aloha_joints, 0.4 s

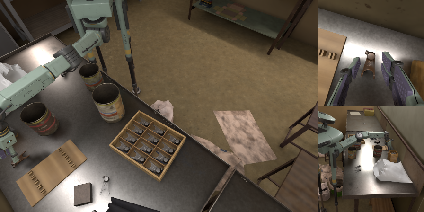R joints 9 109 117 37 58 69 -10, 920 -357 64, 28 -23 -93, -53 -85 5, 46. Torso joints 610. Base. Camera 1266 256 840, -57 6 -82, 11 99 -1
[0.162, 1.908, 2.050, 0.639, 1.005, 1.211, -0.170, 0.38, 0.610, 0.000, 0.000, 0.000]

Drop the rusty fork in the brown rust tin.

[0.168, 1.869, 2.058, 0.638, 1.021, 1.173, -0.173, 0.38, 0.610, 0.000, 0.000, 0.000]
